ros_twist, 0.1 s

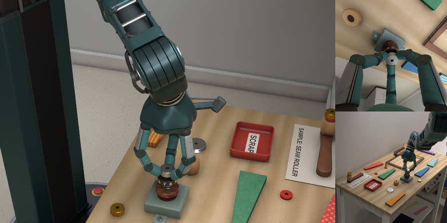R 483 -277 88, 3 -10 -99, 26 -96 11, 19, tips 0 -17 151, 17 10 152, -15 9 151. Base. Camera 853 -910 707, -42 72 -56, 86 51 0

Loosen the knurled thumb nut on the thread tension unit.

twist: {linear: {x: -0.003, y: -0.001, z: 0.001}, angular: {x: -0.06, y: 0.01, z: 2.14}}
gripper: {position: 0.005}
thumb: {thumb_x: 0.000, thumb_y: 0.000, thumb_z: 0.000}
index: {index_x: 0.000, index_y: 0.000, index_z: 0.000}
middle: {middle_x: 0.000, middle_y: 0.000, middle_z: 0.000}
cmd_vel: {linear: {x: 0.000, y: 0.000}, angular: {z: 0.00}}
